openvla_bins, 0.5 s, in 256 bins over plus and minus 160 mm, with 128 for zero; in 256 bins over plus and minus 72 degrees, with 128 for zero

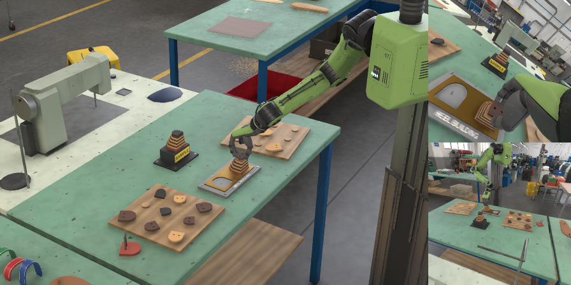R 98 43 2350, -1 86 51, -82 -30 49, 30, tips 14 24 124, 24 68 125, 6 68 125, -10 43 56. Base. Camera 1283, -1 -87 -49

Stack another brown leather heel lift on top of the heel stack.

128 130 129 128 128 128 40 128 128 128 128 128 128 128 128 128 128 128 128 128 128 128
